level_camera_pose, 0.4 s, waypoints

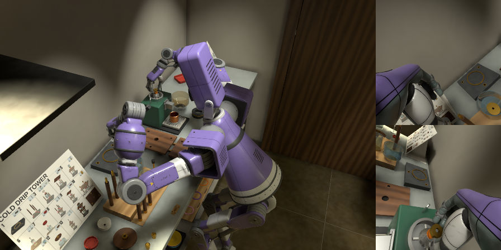R -183 1084 1647, -1 100 -1, -81 -1 -59, 28, tips 14 25 124, 24 68 126, 6 68 125, -10 40 66. L -274 929 1039, 0 100 0, 85 0 -53, 43, tips 15 -18 124, 24 -75 126, 6 -76 125, -10 -40 66. Base. Camera 1313, 0 64 77, 100 -1 0
R454771662499600499419499441028t500500500i500500500m500500500r500500500 L432732510500600500585500447043t500500500i500500500m500500500r500500500 B500500500

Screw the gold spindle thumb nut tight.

R455771662500600500413500451017t501506499i500494500m500496500r500500499 L432732510500600500585500447042t500499500i500501500 B499499500
